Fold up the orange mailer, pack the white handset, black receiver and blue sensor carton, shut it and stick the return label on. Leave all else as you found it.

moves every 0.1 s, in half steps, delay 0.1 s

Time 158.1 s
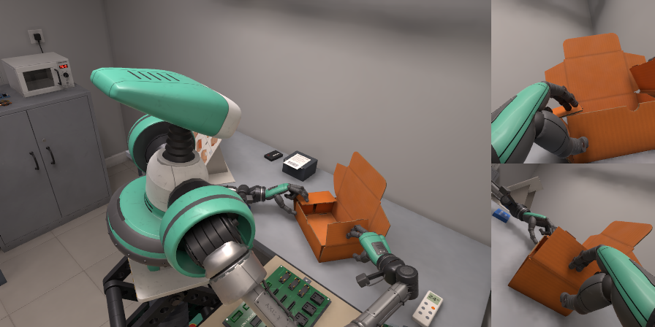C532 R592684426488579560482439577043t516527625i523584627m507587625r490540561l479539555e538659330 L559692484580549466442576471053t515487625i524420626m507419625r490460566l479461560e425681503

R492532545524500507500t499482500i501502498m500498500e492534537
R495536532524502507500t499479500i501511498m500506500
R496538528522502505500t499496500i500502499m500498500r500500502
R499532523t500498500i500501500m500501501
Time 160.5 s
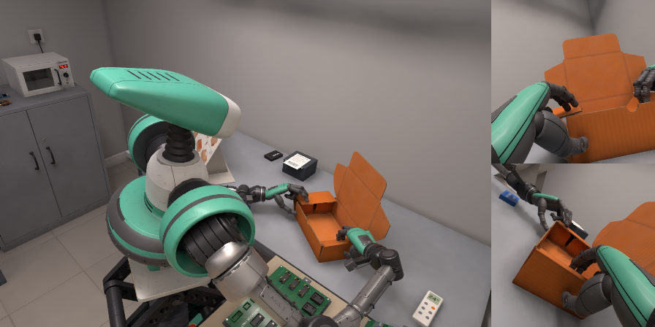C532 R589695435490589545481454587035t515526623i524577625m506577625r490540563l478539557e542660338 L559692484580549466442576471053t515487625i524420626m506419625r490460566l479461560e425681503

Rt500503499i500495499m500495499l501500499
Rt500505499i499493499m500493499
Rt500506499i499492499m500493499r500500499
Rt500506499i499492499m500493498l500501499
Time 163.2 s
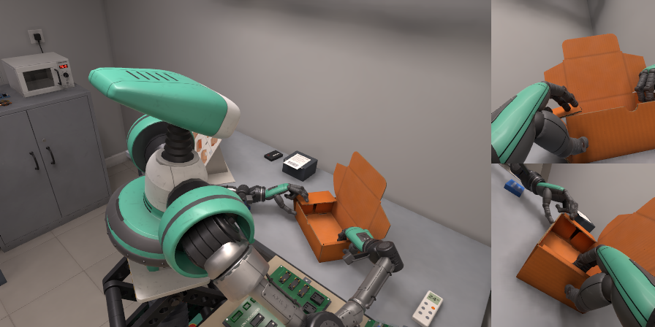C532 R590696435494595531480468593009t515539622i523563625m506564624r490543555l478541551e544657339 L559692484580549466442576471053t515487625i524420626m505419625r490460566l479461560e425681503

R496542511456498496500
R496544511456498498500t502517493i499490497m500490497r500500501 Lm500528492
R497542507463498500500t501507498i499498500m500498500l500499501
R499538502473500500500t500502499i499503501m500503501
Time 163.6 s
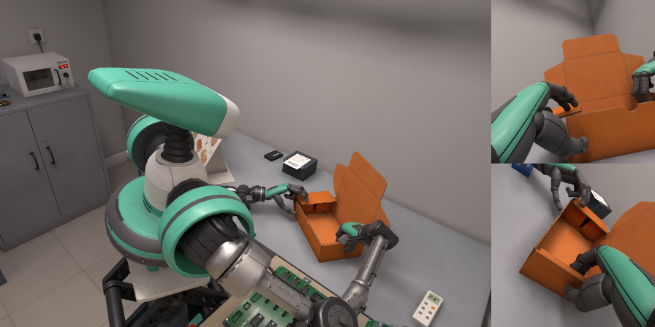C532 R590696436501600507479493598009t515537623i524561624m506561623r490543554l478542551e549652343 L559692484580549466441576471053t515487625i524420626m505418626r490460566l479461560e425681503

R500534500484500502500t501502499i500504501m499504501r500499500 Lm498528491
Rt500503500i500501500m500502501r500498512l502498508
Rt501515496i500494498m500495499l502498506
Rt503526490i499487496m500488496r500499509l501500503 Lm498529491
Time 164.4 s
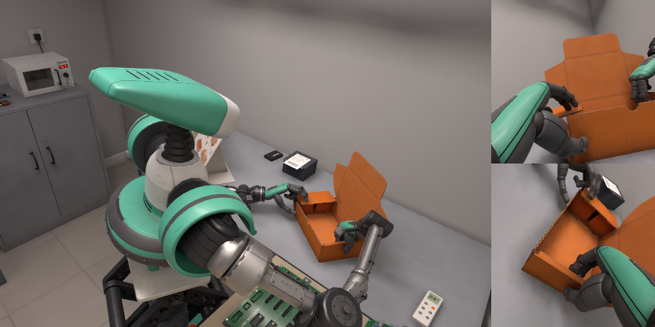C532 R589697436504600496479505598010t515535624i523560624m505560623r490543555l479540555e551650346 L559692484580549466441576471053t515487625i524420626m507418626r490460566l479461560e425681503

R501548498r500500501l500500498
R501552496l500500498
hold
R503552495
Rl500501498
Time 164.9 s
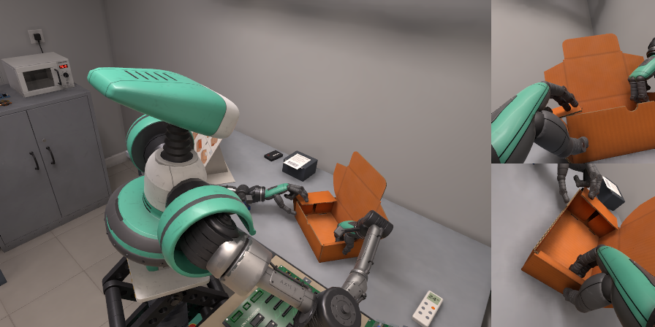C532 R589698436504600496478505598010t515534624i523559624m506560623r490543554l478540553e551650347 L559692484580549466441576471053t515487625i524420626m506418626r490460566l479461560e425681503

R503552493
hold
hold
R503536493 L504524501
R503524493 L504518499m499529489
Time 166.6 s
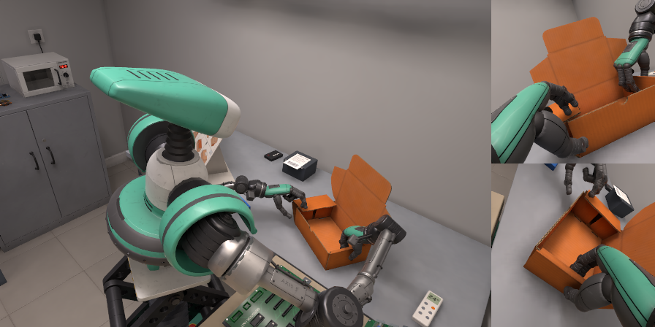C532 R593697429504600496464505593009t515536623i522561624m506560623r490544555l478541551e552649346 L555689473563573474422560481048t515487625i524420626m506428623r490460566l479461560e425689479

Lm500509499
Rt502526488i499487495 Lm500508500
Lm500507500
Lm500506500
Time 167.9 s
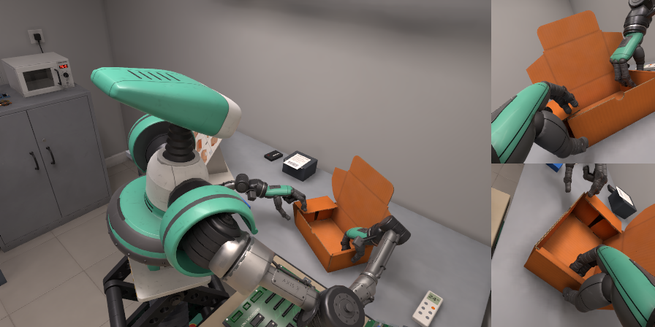C532 R594697428502600495461506592014t516533624i523563625m506562623r490544555l478541551e552649347 L554689470558578476419555481051t515487625i524420626m506423625r490460566l479461560e426690476

R500508502496506499500t499492499i500507500m500508501r500499503
R500510502493508497500t499492500i501507501m500508502r500498507l501498506 Lm499500501
R499510502493510497500t499495500i501505500m500503501r500499504 Lm499504500
R498510500496508499500t500499501m500499501r500498509l501499506 Lm499505500
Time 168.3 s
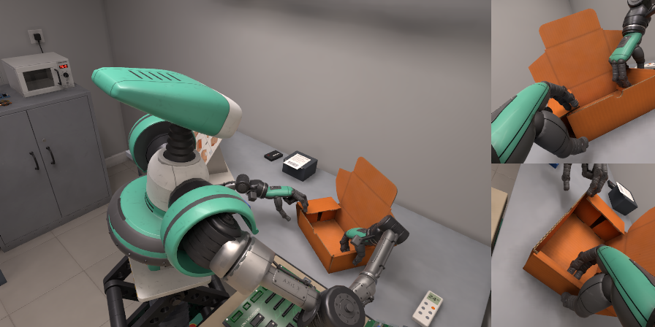C532 R594698428503600492464508593031t515525624i523571625m506570625r490542558l478540554e552649347 L554690470558578475418555481054t515487625i524420626m507417626r490460566l479461560e426690476

Rt501506499i500497499m500497499r500499506l501500503
R501506498498502500500t501509499i499495500m500497499r500499503l500500501 Lm499506499
Rr500500499l500500498 Lm499507499
Rt501508499i499497500m500498500r500500498
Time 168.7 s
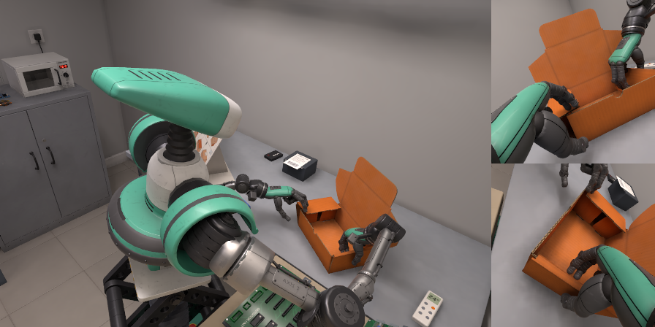C532 R593699428504599490467511594030t515525624i524571625m506570625r490541565l479539559e552649346 L554690470558578475418555481054t515487625i524420626m507416626r490460566l479461560e426690476

Rt501510498i500497499m500497499r500500498l501501498 Lm499508499
Rt501511497i500496499m500497499r500500498l501501498 Lm499508499
Rt501512497i500496499m500496499r500500498 Lm499509499
Rt501513497i500496500
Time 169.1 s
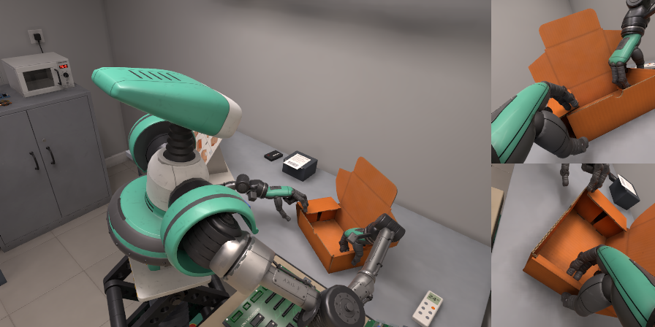C532 R593699428504599489467512594026t515526624i523568625m506568624r490542564l479540557e552649347 L554690470558578475418555481054t515487624i524420626m507417626r490460566l479461560e427690476

Rt501514497l500500499 Lm499510499
Rt501515496i500496499m500497499
Rt501517496i499496499m500496499r500500498l500500498 Lm499511498
R502502500t501518495i499495499m500495499
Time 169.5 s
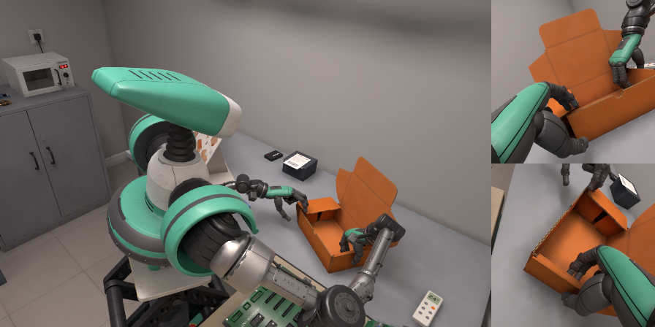C532 R594699428504599489467512594022t515528624i523565625m506565624r490543563l479540556e552649347 L554690470558578475418555481054t515487624i524420626m507417626r490460566l479461560e427690476

Rt502519494
Rt502520494 Lm499512498
Rt502521493m500498499r500499498l500501499
Rt502521493i500498499m500498499
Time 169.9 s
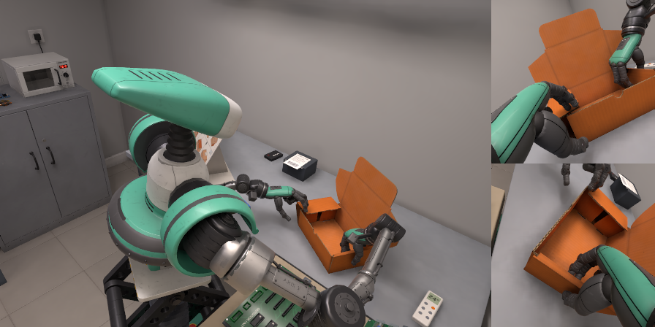C532 R594699428504599488467512594017t515529624i523562624m506561623r490544563l479540554e552649347 L554690470558578475418555481054t515487624i524420626m507417625r490460566l479461560e427690476

Rt501517495r500500499 Lm499513498
Rt500505499i500499500m500499500l500499500
Rt500499500i500501500m500501500r500499500l500499501 Lm499514498
R500502502t500498500i500502500m500502500r500499500
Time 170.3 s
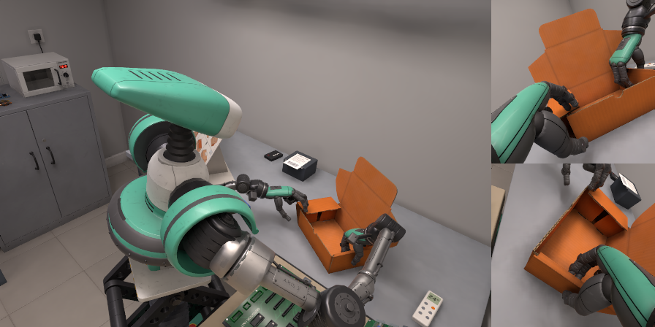C532 R594699428504599488467512594016t515530624i523561624m506560623r490545563l478541553e552649347 L554690470558578475418555481054t515487624i524420626m506417625r490460566l479461560e427690476

Rt500498500i500503500m500503500
Rt500499500m500503501 Lm499514497
Ri500502501 Lm499515497
hold
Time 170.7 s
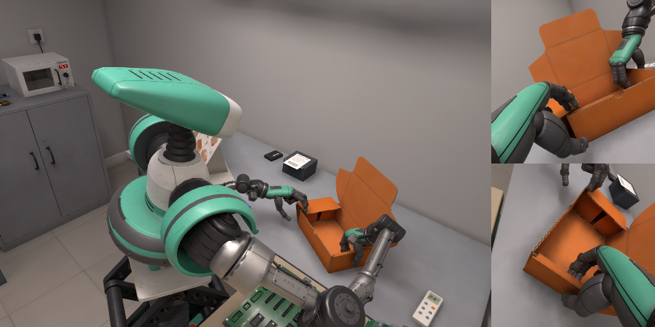C532 R594699428503599490468511594023t515526624i523564624m506564623r490544563l478540554e552649346 L554690470558578475418555481054t515487624i524420626m506418626r490460566l479461560e427690476

Rm500501500
R503494497507502503500
R505486495515504505500 Lm499515497
R506482492520506506500t500501499e495496477
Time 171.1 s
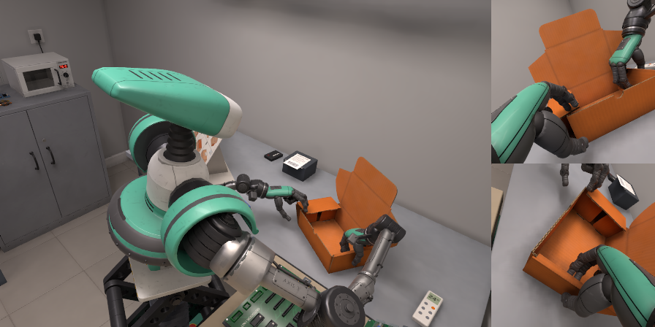C532 R594699428503600491468510594025t515525624i523566625m506565624r490544563l478540554e552649346 L554690470558578475418555481053t515487625i524420626m506418625r490460566l479461560e427690476

R508482492518506506500i499499499m500499499 Lm498515497
R507488494512504506500
Rm500498499 Lm499515497
R502500500502500500500i500498499 Lm499515497
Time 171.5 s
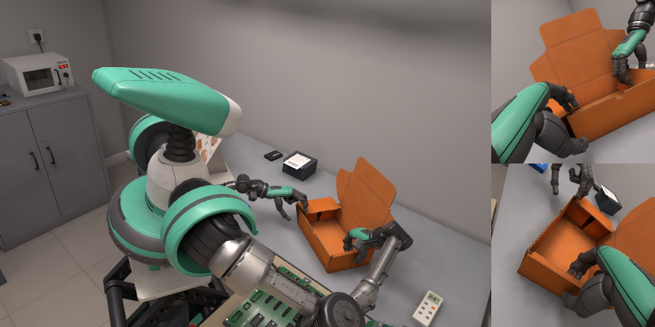C532 R595696427499600502471498596025t515526623i522566624m506566623r490544563l478540554e550649342 L554689470558578475418555482053t515487624i524420626m506419625r490460566l479461560e427690476

Rt500500501i501504501m500503502r500496503l501499505
Rt500502501m500504502
Ri501504501
R500500500t500503501l500500502
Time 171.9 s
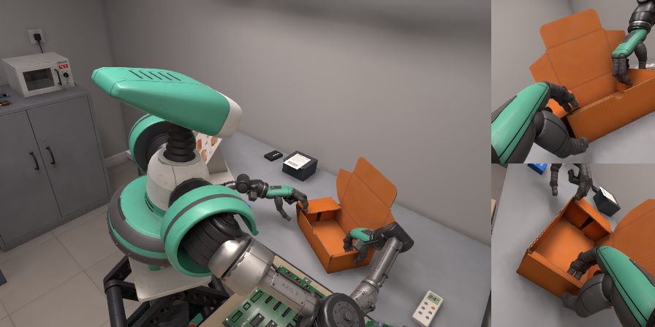C532 R595695427499600503471497596027t515526624i523569625m506568625r490541565l479539558e550649342 L554689470558578475418555482053t515487625i524420626m506419625r490460566l479461560e427690476

Rt500504500
Rt500505499i500498500m500497500
Rt501516495i499492498m500492497r500500498l500501498
Rt503526490i499486497m499486495r500500497l501500497
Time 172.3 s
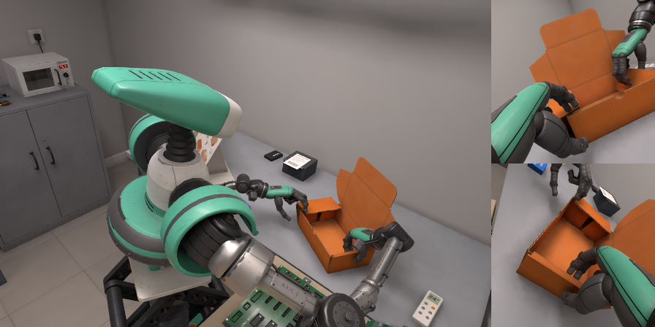C532 R595695427499600503471497596027t515528625i523571625m506570625r490540566l479539560e550649342 L554689470558578475419555482053t515487624i524420626m506420625r490460566l479461560e427690476

Rt503529488i499487496m499486494l501501497 Lm500515497
Rt503527489i499490497m500489496r500500497l501501497
Ri499493498m500492498r500500497 L500514498
Rt503525489m500493498l500500498 Lm500512498
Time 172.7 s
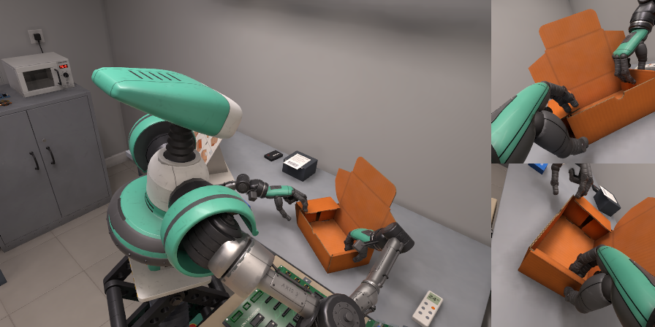C532 R595696427499600503471497596009t515536622i523560623m506560622r490541563l479540556e550649342 L554689470558578476419555481052t515487625i524420626m506422624r490460566l479461560e427690476

Rt503525489i499492498m499492498r500501497l500500498 Lm499511499
Rt504526489i499492498m500491497l500500498
Ri499491498r500501497l500501498 Lm499510499
Rm500491497r500501497l500501498
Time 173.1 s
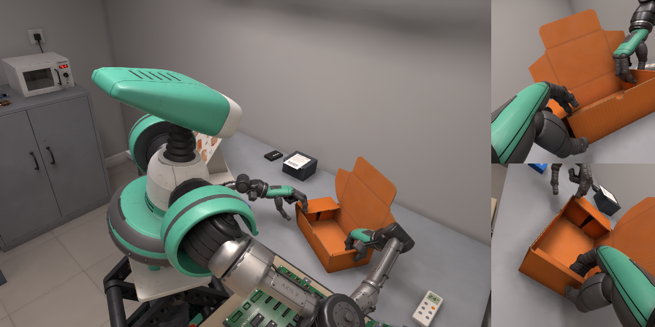C532 R595696426499600503471497596007t515538623i522559623m506559623r490541559l479540554e550649342 L554689470558578476419555481052t515487625i524420626m506422625r490460566l479461560e427690476

Lm500509499
Rt504526488i499492497m499491497r500501498l500501498
R497504507 Lm500508500
R497512505
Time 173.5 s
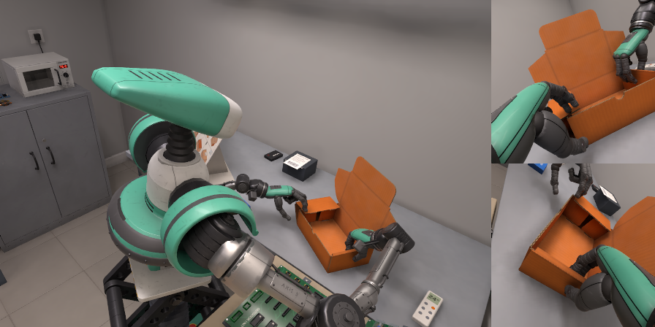C532 R595696426499600503471497596004t515539623i522558624m506558623r490542556l478542551e550649342 L554689470558578476419555481051t515487625i524420626m506422624r490460566l479461560e427690476

R497520505 Lm500507500
R499528504
R499534504 Lm499507500
R499538502
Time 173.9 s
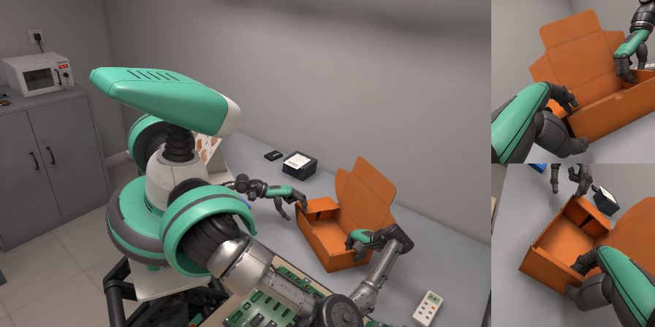C532 R595696426500600504471496596004t515539623i522557623m506558623r490543556l478542550e550649342 L554689470558578476419555481052t515487625i524420626m506421625r490460566l479461560e426690476

R499542502 Lm500507499
R499544502 Lm500507499
R499546502
hold
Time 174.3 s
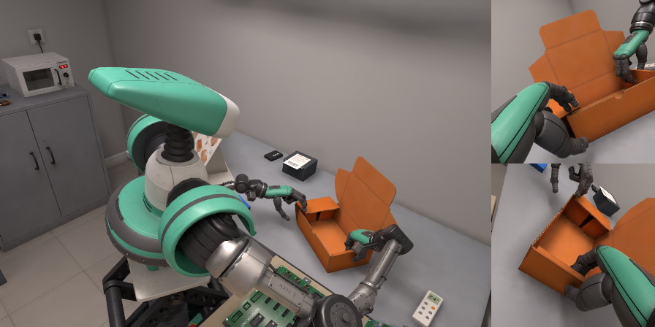C532 R595696427501600504471496596004t515539623i522557623m506557623r490543555l478542550e550649342 L553689470558578476419555481053t515487625i524420626m506420626r490460566l479461560e426690476

hold
hold
R498540500 L510506500
R498534500 L515500501499506504500t500498500i500502500m500505499
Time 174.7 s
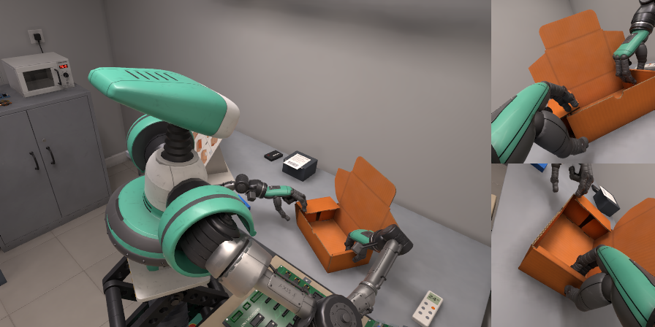C532 R595697427502600504471496596004t515538623i522557623m506557623r490544555l478542550e550650342 L553689470558578476419555481053t515487625i524420626m506419626r490460566l479461560e426690476

R498528500 L518498508500520502500t500495500i500503500m500504499l500500499
R498524500 L518500516504534501500t500492499i499504499m500503499r500500499e522478610
L516502523510536500500t500496499i499501499m500499500e522466620
L513504522515532501500t500501500i500498500m500497501e522462602
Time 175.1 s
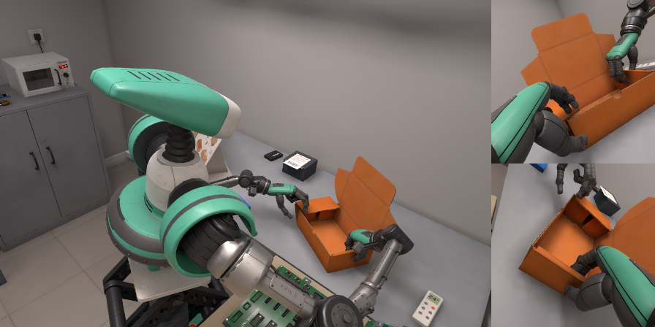C532 R595696426501600504471497596004t515539623i522557623m506558623r490543555l478542550e550649342 L556689472553579469416555495043t515482624i524423625m506424624r490460566l478461559e429688487

L510504518517530502500t500510501i500492501m500492501r500500501l500500501e522460585
L508504517517530502500t500505501i501497501m500497501e525462572
L508504517517530502500t500508500i500494500m500492500
L508504517517528502500t500502500i500499500m500497501
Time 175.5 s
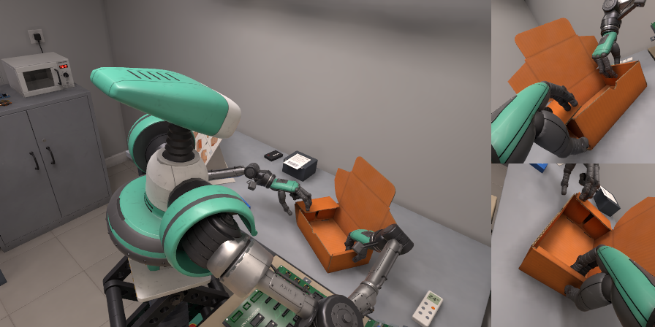C532 R595696426501600504471497596004t515539623i522557623m506558623r490543555l478542550e550649342 L557689475547583468417553518055t515488625i524418626m506418625r490460566l478461560e434681504

L510504516519528502500t500507500i500493500m500490500
L510504518519530502500t500502500i500498500m500496500
L515506521516534498500t500507500i500493500m500491500
L520506522515538494500t500504500m500498500
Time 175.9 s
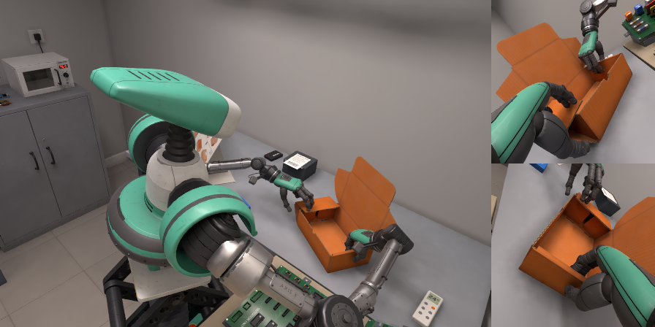C532 R595696426501600504471497596004t515539623i522557623m506558623r490543555l478542550e550649341 L558690479540587471423549541066t515493625i524413626m506410625r490460566l478461560e440675513

L522506526515540492500t500509500i500490500m500494500
L524504523512540489500t500504500i500495500m500500499
L525506519504536481500i500496500
L526508513496534472500t500498500i500500499m500503500
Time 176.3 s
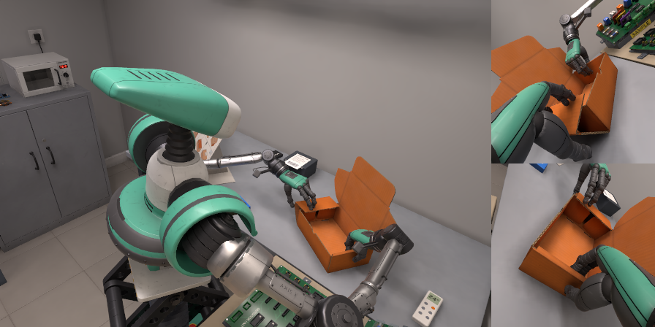C532 R595696426501600504471497596004t515539623i522557623m506558623r490543555l478542550e550649341 L561691483537587468440549564081t515500625i524404626m506406625r490460566l478461560e449672516

L525510509491532469500t500497500i500503500m500504501
L525508509489532470500t500497500i500507500m500506501
L518510508483536471500t500497500m500505500
L512506507475542473500t500497500i500505500m500505500
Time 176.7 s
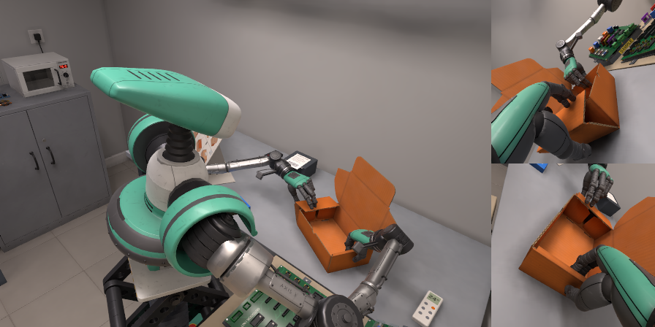C532 R595696426501600504471497596004t515539623i522557623m506558623r490543555l478542550e550649341 L566692485545576453467563570073t515497625i524407625m506411626r490460566l478461560e458674511

L507506504472546476500t500497500i500505500
L507506504474544477500t500497500i499500500
L504506501482530484500t500497500i500499500
L504504499492514494500t500500499i500501500m500501500
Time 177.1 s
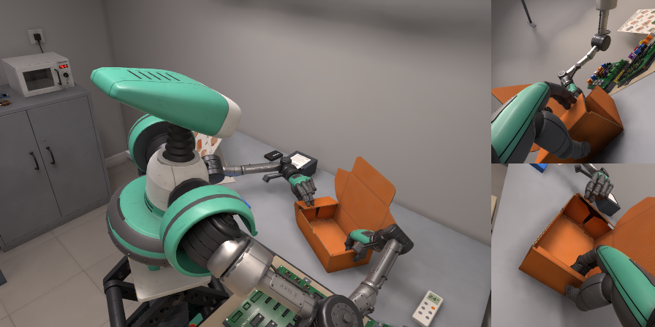C532 R595696426501600504471497596004t515539623i522557623m506558623r490543555l478542550e550649341 L567692484539557428500579562067t515494625i523410625m506415626r490460566l478461560e475670506

L502504501t500495500i500506500m500504499r500500499l501499499
Lr500500498l501499498
Lt500493500i500506500m500505499r500500497l501500497
Lt500494500i500506500m500504500r500500497l500500497
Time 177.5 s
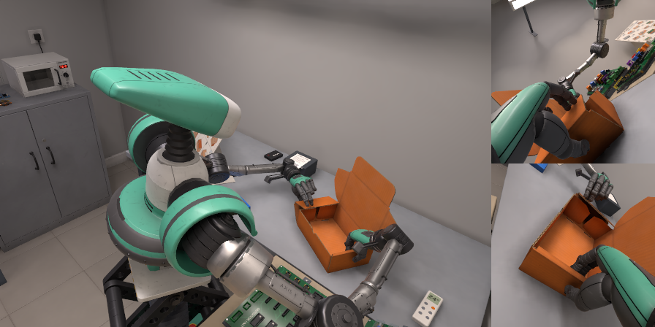C532 R595696426501600504471497596004t515539623i522557623m506558623r490543555l478542550e550649341 L566692484537555426502580561060t515491625i523414625m506418625r490460565l479460559e480667505

Lt500494500m500504500r500500497
L504506501t500496500i500505500m500503500r500500497l500500498
Lt500498500l500499498
Lm500502500r499499499
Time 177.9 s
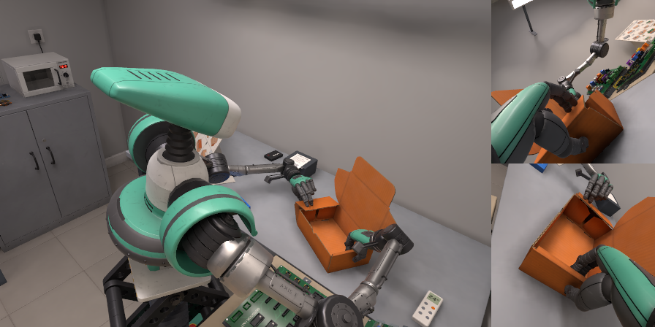C532 R595696426501600504471497596004t515539623i522557623m506558623r490543555l478542550e550649341 L567692484537556426502579561052t515487625i524418625m506422625r490460561l479461556e480667505

Ll500499500
Lr500499501l500500501
Lt500501500r500500502l501501502
L506504499500500502500t500501500i500501500r500500501l500501501
L512504489499500506500t500499500i500501500m500499500r500500499l500500499
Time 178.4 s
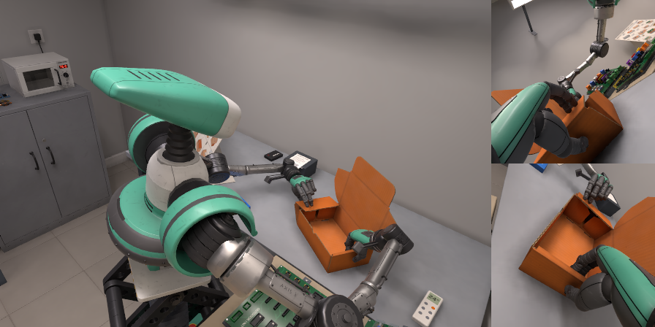C532 R595696426501600504471497596004t515539623i522557623m506558623r490543555l478542550e550649341 L567692484537556426502579561051t515487625i524419625m506423625r490459562l478460556e480667505

L518502479500500508500t500501500i500499500
L520500471i500498500m500498500
L521500466502498501500t500502500i500497500m500497500
L524502462505498503500t500502500i500497500m500497500
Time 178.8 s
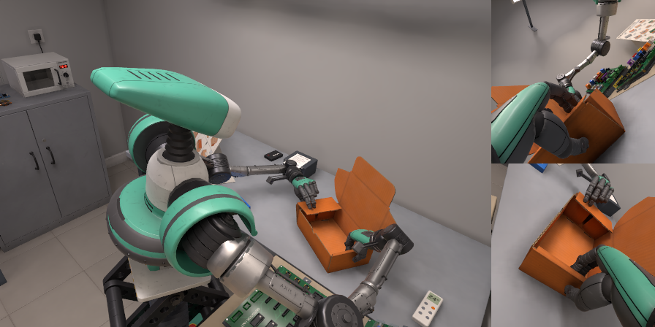C532 R595696426501600504471497596004t515539623i522557623m506558623r490543555l478542550e550649341 L569692481535557426499579561054t515489625i524417625m506422625r490459561l478460555e481667503

L522504464511498504500t500498500i500501500m500501500
L517506476518496506500t500499500i500501500m500499501r500501505l501501505
L512510481522494507500t498488500i500503500m500503500l501501504
R499524502 L509512488518496506500t497487500r500500503l501500502
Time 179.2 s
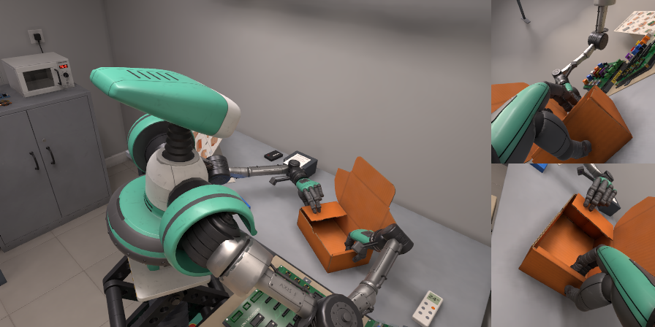C532 R595696426501600503471497596004t515539623i522557623m506557623r490543555l478542550e550649342 L572692476535564432496574567061t517494624i524416625m506420625r490460561l478460556e481668502

L508510490514498505500r500499499
L508510492511498504500
L508510492513498503500t497491500r500500498l500500499
L509510494513498503500
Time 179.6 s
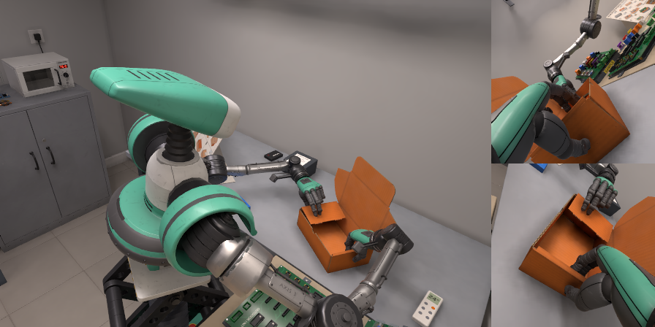C532 R595696426501600503471497596004t515539623i522557623m506558623r490543555l478542550e550649342 L572693476534573441491565575056t517490624i524417625m506422625r490459564l479460558e478669504

L507510494511498504500l500500499
L507510496511498504500t496493500i500501500m500501500e494496512
L507510496513498503500e494494512
L506508499514498505500
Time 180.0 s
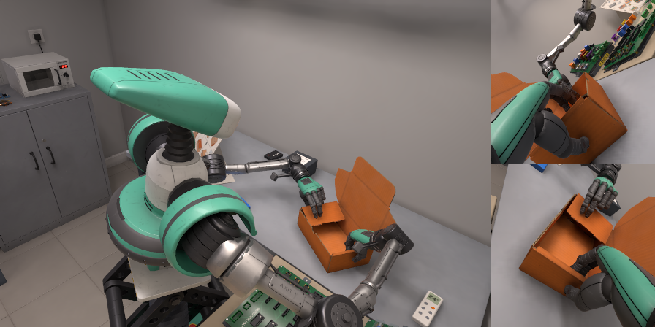C532 R595696426501600504471497596004t515539623i522557623m506558623r490543555l478542550e550649342 L572694476533579449488557581053t516488624i524417625m506422625r490460563l479460557e477668506

L506506501514496505500t498496500i500501500m500501500
L505508503511498504500
L505506503509498502500t498494499i500505500m500505500
L503508505509498504500
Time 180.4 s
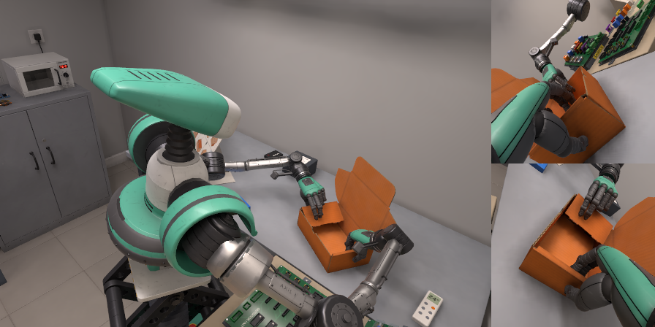C532 R595696426501600504471497596004t515539623i522557623m506558623r490543555l478542550e550649341 L573695476532585457485549586051t515485625i524417625m506422625r490460563l479460557e476667508

Lt499494499i500505500
L503504503504500501500t500494499i500504499m500505499
Lt501494500i500504500
hold
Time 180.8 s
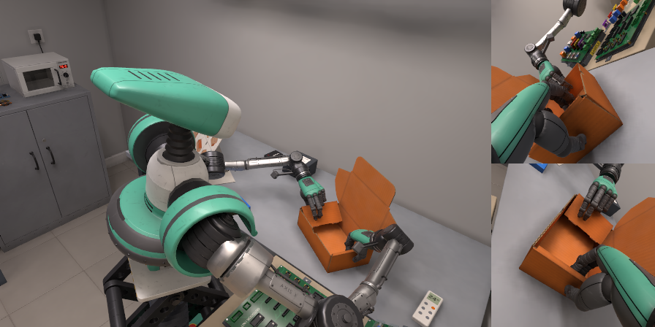C532 R595696426501600504471497596004t515539623i522557623m506558623r490543555l478542550e550649341 L572696477531587461483545588043t514482624i524422625m506426625r490460563l479460557e476667509

Lt501494500m500503500
Lt501493499i499503500m500504500
hold
Lt501492499i500503499m500504499
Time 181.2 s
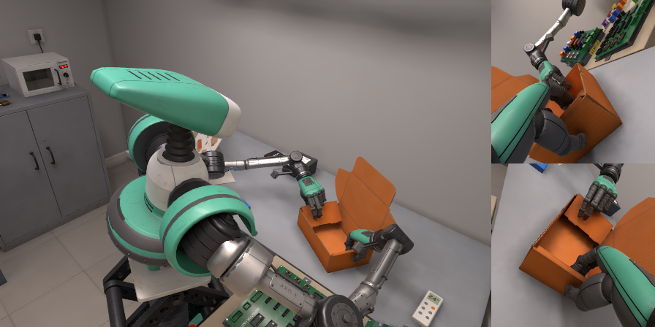C532 R595696426501600504471497596004t515539623i522557623m506558623r490543555l478542550e550649341 L572696477531587462483545588040t514481624i524424625m506428625r490460563l479460557e476667509

hold
hold
Li500501500
Lm500502500
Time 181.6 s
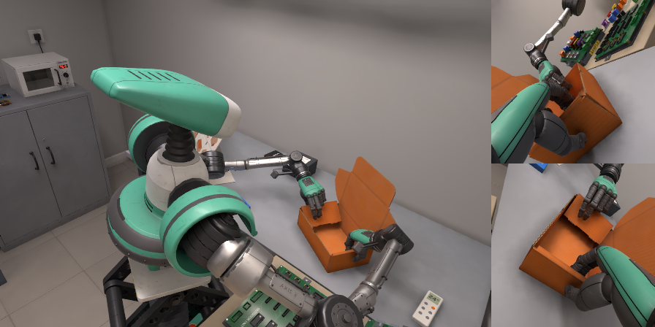C532 R595696426501600504471497596004t515539623i522557623m506558623r490543555l478542550e550649341 L572696477531587462483545588038t515480624i524426625m506430625r490460563l479460557e476667509

hold
hold
Lt502493499
hold
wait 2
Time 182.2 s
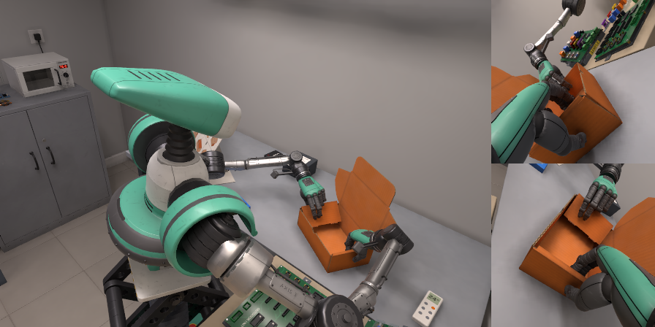C532 R595696426501600504471497596004t515539623i522557623m506558623r490543555l478542550e550649341 L572696477531587462483545588038t515480624i524426625m506429625r490460563l479460557e476667509

hold
Lt501496499
Lt500499500i500501500m500501500
Lt500501500i500499500m500499500
Lt500501500i500498500m500498500
Lt501490499i500503500m500504499r500500503l500501502
Lt502478496i499510499m499511497r500500501l500500501
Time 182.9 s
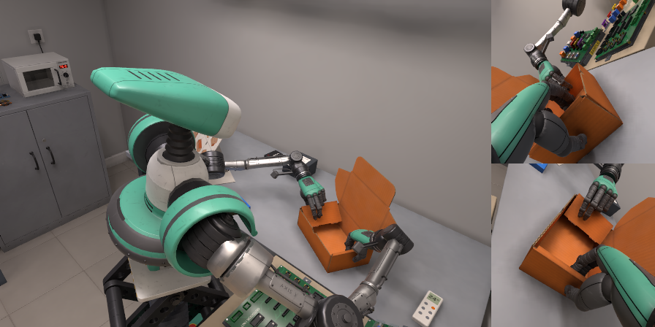C532 R595696426501600504471497596004t515539623i522557623m506558623r490543555l478542550e550649341 L572695477531587462483545588042t515482624i524424625m506428625r490460563l479460557e476667509

Lt503467491i498516497m499516495r500499498l500499498
Lt503473492i499511497m499512496r500500497l501499497
Lt502479494i500506499m500507498r500500497
Lt502484496i500500501m500503500r500500497l500499498
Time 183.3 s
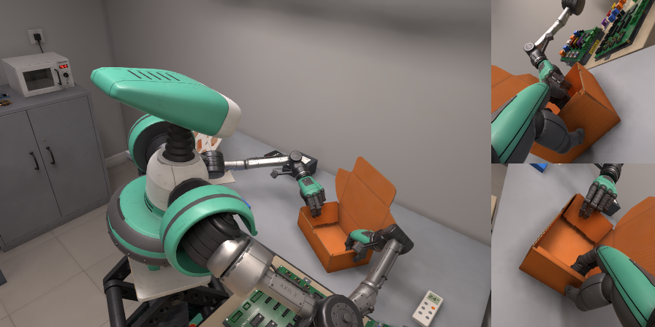C532 R595696426501600503471497596004t515539623i522557623m506558623r490543555l478542550e550649341 L572696478531587462483544588022t515473623i523436623m506438623r490459561l479460555e476667509

hold
Lt501484496i500501500r499499498
Lt501483495i500502499
L505502495t502479494i500506498m500507498
Lt502478494l501500499
